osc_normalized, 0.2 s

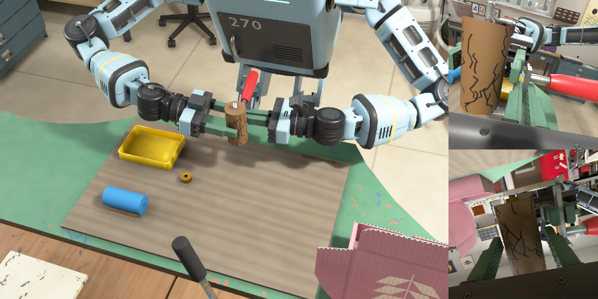R 470 47 179, -8 99 -13, -100 -8 1, 61. L 418 44 154, 10 -99 0, -99 -10 2, 5. Base. Camera 1274 377 991, -63 -29 -72, -35 93 -7

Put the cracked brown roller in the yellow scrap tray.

[-0.001, 0.000, -0.002, 0.000, 0.000, 0.000, 0.62, 0.000, 0.000, 0.000, 0.000, 0.000, 0.000, 1.00, 0.000, 0.000, 0.000]
